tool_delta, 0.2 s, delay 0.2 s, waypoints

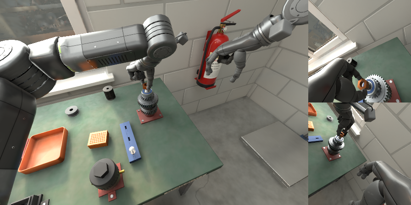R 219 245 372, 0 100 0, -74 0 67, 63, tips 15 7 124, 24 86 126, 6 86 126, -10 40 66, -21 39 59. L -46 294 394, 0 100 0, 61 0 -79, 11, tips 15 -29 124, 16 -65 126, 6 -45 63, -10 -42 56, -21 -41 51. Base. Head 10 32. Camera 479, -3 71 71, 100 4 0

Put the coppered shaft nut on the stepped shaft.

R501501500500500498499t500500500i500500500m500500500r500500499l501500500 L501500513500501500489t501486496i502514496m500500500r501501501l500500500 B500500500 E498499
